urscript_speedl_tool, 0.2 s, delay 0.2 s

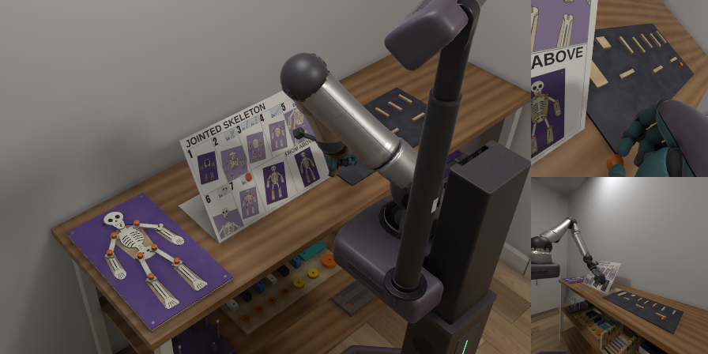R 206 1282 1468, 0 100 0, 44 0 90, 3, tips 18 33 107, 18 58 109, 7 43 67, -10 42 60, -21 40 55. Base. Camera 1364, 0 66 75, 100 0 0

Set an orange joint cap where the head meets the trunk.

speedl(in_tool([0.135, -0.200, 0.004, 0.00, 0.03, -0.54]), a=5)
rq_move(255)
set_thumb([0.000, 0.000, 0.000])
set_index([0.000, 0.000, 0.000])
set_middle([0.000, 0.000, 0.000])
set_ring([0.000, 0.000, 0.000])
set_little([0.000, 0.000, 0.000])
set_base([0.000, 0.000, 0.00])
